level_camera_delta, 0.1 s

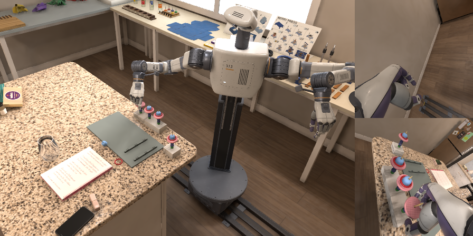R -189 979 1355, -4 100 2, -1 2 -100, 38, tips 16 10 117, 15 83 118, 6 43 69, -10 42 60, -22 41 54. L 607 791 924, 0 100 0, -5 0 100, 14, tips 15 -26 125, 15 -67 125, 6 -43 74, -10 -40 66, -21 -39 60. Base. Camera 1072, 2 62 79, 100 -3 0

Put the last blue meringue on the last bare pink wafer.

R500475500500499500502t500499500i500501500m500500504r500499505l501499502 L500500500500500500499t500500500i500500500m500500500r500501499l500500500 B500500500
